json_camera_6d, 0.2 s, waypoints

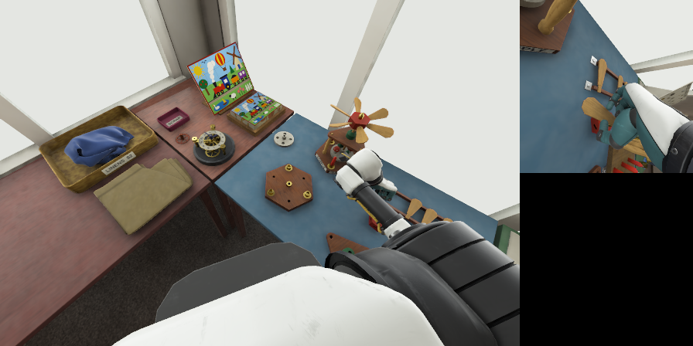R 412 106 726, 7 86 51, 92 -25 30, 12, tips 17 27 107, 17 64 108, 7 45 62, -10 42 56, -22 42 51. Base. Camera 732, 0 -55 -83
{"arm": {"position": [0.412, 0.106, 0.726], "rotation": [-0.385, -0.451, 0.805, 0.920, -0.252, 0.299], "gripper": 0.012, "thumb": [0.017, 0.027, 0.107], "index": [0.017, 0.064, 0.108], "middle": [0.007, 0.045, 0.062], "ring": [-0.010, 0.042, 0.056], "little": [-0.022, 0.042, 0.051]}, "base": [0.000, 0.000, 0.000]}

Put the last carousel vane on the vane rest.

{"arm": {"position": [0.453, 0.120, 0.717], "rotation": [-0.129, -0.546, 0.828, 0.989, -0.132, 0.067], "gripper": 0.000, "thumb": [0.017, 0.031, 0.105], "index": [0.019, 0.058, 0.105], "middle": [0.007, 0.045, 0.062], "ring": [-0.010, 0.042, 0.057], "little": [-0.021, 0.042, 0.051]}, "base": [0.000, 0.000, 0.000]}
